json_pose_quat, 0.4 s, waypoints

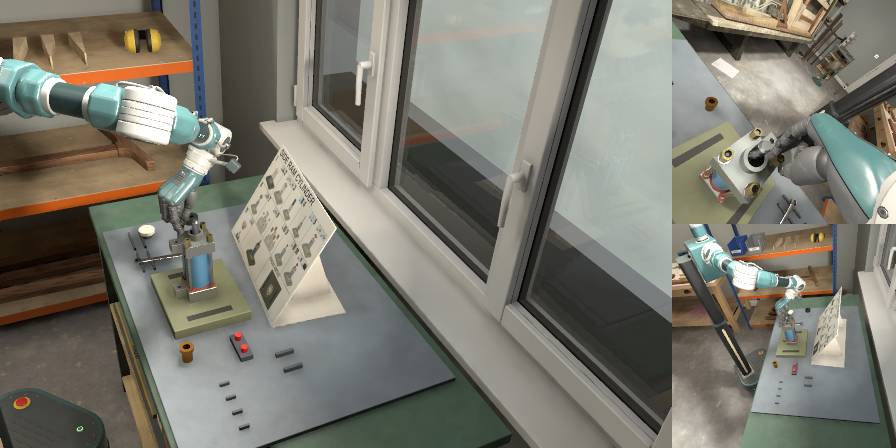R 249 -446 1006, -4 3 -100, -94 33 5, 0, tips 7 40 124, 26 56 125, 6 45 69, -10 42 62, -21 41 56. Base. Camera -837 -1258 1920, 77 30 -56, 40 -92 6
{"arm": {"position": [0.249, -0.446, 1.006], "rotation": [0.008, 0.578, -0.816, -0.022], "gripper": 0.000, "thumb": [0.007, 0.040, 0.124], "index": [0.026, 0.056, 0.125], "middle": [0.006, 0.045, 0.069], "ring": [-0.010, 0.042, 0.062], "little": [-0.021, 0.041, 0.056]}, "base": [0.000, 0.000, 0.000]}

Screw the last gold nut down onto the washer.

{"arm": {"position": [0.249, -0.446, 1.007], "thumb": [0.017, 0.046, 0.123], "index": [0.022, 0.047, 0.122], "little": [-0.022, 0.041, 0.056]}}
